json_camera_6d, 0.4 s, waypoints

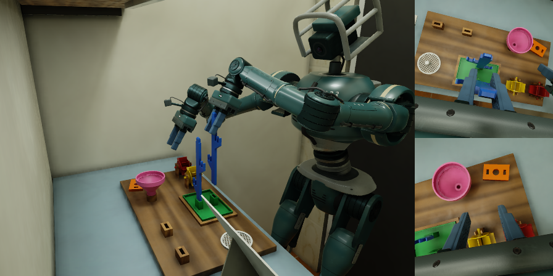R -130 23 1161, -45 89 10, -39 -30 87, 46. L 11 -27 982, -45 89 8, -43 -29 85, 23. Base. Camera 588, 0 -95 -32
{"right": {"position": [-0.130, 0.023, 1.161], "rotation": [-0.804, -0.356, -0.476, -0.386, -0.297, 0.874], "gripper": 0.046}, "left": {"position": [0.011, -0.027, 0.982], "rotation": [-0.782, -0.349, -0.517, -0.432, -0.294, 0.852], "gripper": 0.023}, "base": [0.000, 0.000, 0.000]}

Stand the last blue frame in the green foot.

{"right": {"position": [-0.130, 0.023, 1.161], "rotation": [-0.802, -0.356, -0.479, -0.389, -0.295, 0.872], "gripper": 0.046}, "left": {"position": [0.011, -0.005, 0.989], "rotation": [-0.773, -0.360, -0.523, -0.440, -0.290, 0.850], "gripper": 0.000}, "base": [0.000, 0.000, 0.000]}
